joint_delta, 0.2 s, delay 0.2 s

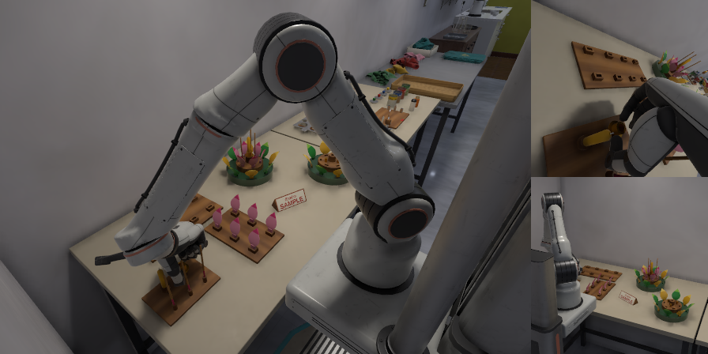R joints -48 31 114 -64 65 107, 469 255 30, -10 -10 -99, 71 -71 0, 18, tips 24 39 155, 24 95 156, 9 62 106, -15 57 94, -31 56 84. Torso joints 551. Base. Camera -41 508 698, 53 -62 -57, -76 -65 -1

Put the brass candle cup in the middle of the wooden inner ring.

R500500500500500500494t500500500i501492500m500500500r500500500l501500500
